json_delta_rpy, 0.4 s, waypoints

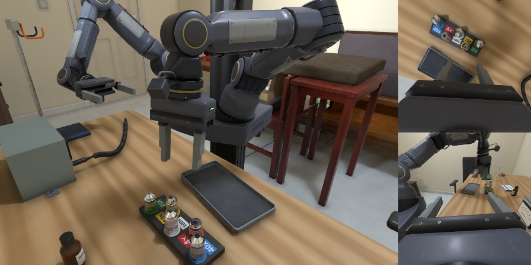R 445 -45 150, -4 100 -7, 100 5 7, 110. L 560 297 114, 15 3 -99, 17 -98 0, 58. Camera 861 564 370, -72 -53 -45, -59 81 -1

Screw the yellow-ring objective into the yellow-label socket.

{"right": {"position": {"x": -0.2, "y": -0.1, "z": 0.1}, "rotation": {"roll": 0.0, "pitch": 0.0, "yaw": -0.1}}, "left": {"position": {"x": -74.1, "y": -14.6, "z": 50.3}, "rotation": {"roll": -6.5, "pitch": -15.3, "yaw": 22.4}, "grip": 0.67}}
